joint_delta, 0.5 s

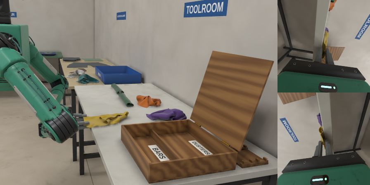R joints 43 31 -116 114 -59 -93 19, 433 -68 856, 98 19 -3, -3 -1 -100, 11. L joints 39 27 -111 113 -58 -95 15, 430 40 859, 99 -14 -3, 4 0 100, 12. Torso joints 703. Base. Camera 309 -1423 1378, 28 93 -24, 96 -28 4

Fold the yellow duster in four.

R498499500497500501502497 L500500500497501502500495 B500500500
